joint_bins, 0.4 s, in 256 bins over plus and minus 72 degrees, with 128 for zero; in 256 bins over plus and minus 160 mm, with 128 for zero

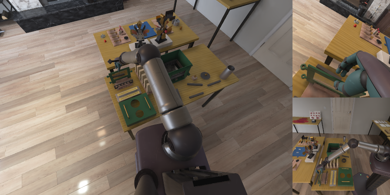R joints -13 78 11 54 9 12 -9, 731 281 180, -6 20 -98, 96 29 0, 16, tips 15 31 125, 23 62 125, 6 62 125, -10 40 66, -22 39 60. Torso joints 835. Base. Camera 8 146 982, 46 -7 -88, -14 -99 0

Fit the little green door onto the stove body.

128 128 128 127 128 129 128 42 128 128 128 128 128 128 128 128 128 128 128 128 128 128 128 128 128 128 128
